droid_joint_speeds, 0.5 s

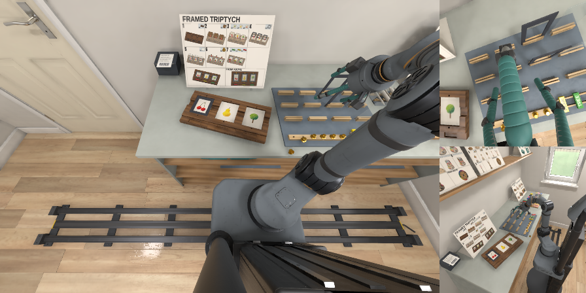R joints 54 -15 -3 112 15 55 -95, 511 -283 125, 56 1 -83, 36 -90 23, 113. Torso joints 549. Base. Camera 4 171 564, 47 1 -89, 3 -100 0

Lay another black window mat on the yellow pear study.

[0.54, -0.16, 0.37, -0.06, 1.00, -0.12, -1.26, 0.12, 0.000, 0.000, 0.000, 0.000]
